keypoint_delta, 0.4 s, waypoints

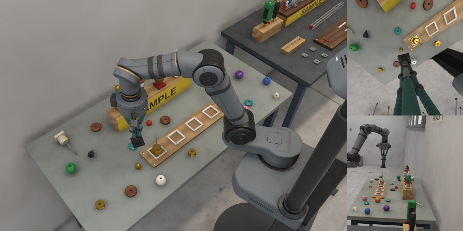R -138 950 726, -1 100 -1, 64 1 77, 5. Base. Camera 2027, 0 76 65, 100 0 0

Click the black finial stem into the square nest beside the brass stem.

R604506597508501502497501499 B500500500
